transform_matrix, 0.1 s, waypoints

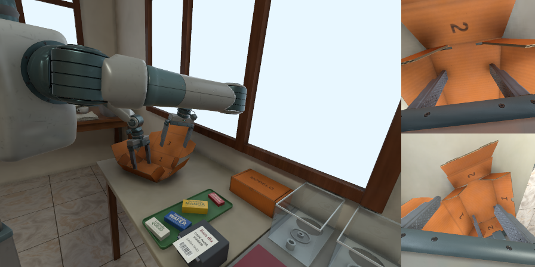R 612 -133 176, -9 23 -97, -83 53 20, 128. L 573 50 16, -1 -17 -99, 100 -5 0, 100. Base. Camera -207 -639 556, 87 38 -31, 42 -91 7
right matrix: -0.557 -0.826 -0.086 0.612 -0.818 0.528 0.228 -0.133 -0.143 0.198 -0.970 0.176; gripper: 0.128
left matrix: 0.046 0.999 -0.008 0.573 0.984 -0.047 -0.172 0.050 -0.172 0.000 -0.985 0.016; gripper: 0.100
base: 0.000 0.000 0.000

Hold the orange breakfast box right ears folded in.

right matrix: -0.332 -0.938 -0.096 0.615 -0.930 0.309 0.198 -0.131 -0.156 0.155 -0.975 0.162
left matrix: 0.040 0.999 -0.008 0.572 0.984 -0.041 -0.172 0.051 -0.172 -0.001 -0.985 0.003
